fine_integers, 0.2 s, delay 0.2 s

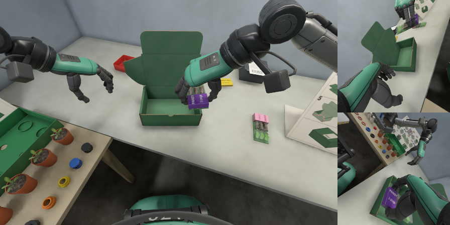R 388 -96 220, 14 -8 -99, 10 99 -7, 51, tips 13 10 124, 23 76 126, 6 76 126, -10 43 56, -22 42 51. L 443 197 198, 0 0 -100, -57 82 0, 56, tips 15 -11 124, 21 -83 125, 4 -83 125, -12 -83 121, -28 -86 109. Base. Head -3 46. Camera 135 -4 504, 59 -4 -80, -5 -100 1
38796,-9636,22011,1435,29905,-1167,5082,1347,1016,12423,2276,7563,12581,648,7631,12572,-1009,4316,5569,-2193,4160,5125,44306,19741,19817,9427,-29948,1,5648,1524,-1149,12400,2063,-8290,12509,365,-8304,12508,-1210,-8337,12129,-2771,-8557,10927,0,0,0,-524,8041

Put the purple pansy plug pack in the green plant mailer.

44087,-8671,17934,1141,29865,-2052,3602,1446,2345,12332,2241,7045,12528,589,6978,12358,-1022,4345,5547,-2147,4127,5161,44273,19715,19847,9430,-29953,-5,5676,1538,-1208,12462,2062,-8191,12597,368,-8321,12511,-1207,-8354,12131,-2770,-8555,10929,-7,-9,0,-532,8037
